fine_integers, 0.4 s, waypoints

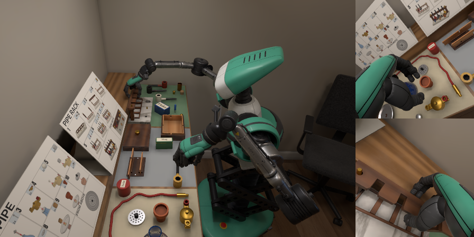R 661 -321 117, 0 0 -100, 100 0 0, 45, tips 15 17 124, 24 77 125, 6 77 125, -10 43 57, -22 42 51. L 373 361 263, 0 0 -100, -100 -1 0, 31, tips 15 -24 124, 23 -70 125, 6 -70 125, -10 -41 66, -21 -39 59. Base. Camera 452 928 867, -4 -81 -59, -100 2 5
66085,-32051,11738,-22224,-22177,-64,4480,1471,1688,12433,2359,7654,12524,629,7681,12524,-1001,4317,5660,-2208,4181,5065,37324,36059,26285,22284,-22105,-49,3070,1482,-2399,12420,2346,-6959,12536,624,-6979,12537,-981,-4052,6605,-2142,-3922,5936,0,0,0

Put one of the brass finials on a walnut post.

66111,-32048,12011,-22225,-22179,-72,5173,1477,1306,12430,2357,7965,12520,627,7984,12530,-994,4054,6382,-2094,3883,5808,37331,36062,26284,22282,-22106,-49,3070,1473,-2403,12421,2346,-6931,12535,622,-6980,12534,-982,-4053,6618,-2137,-3949,5963,0,3,-1
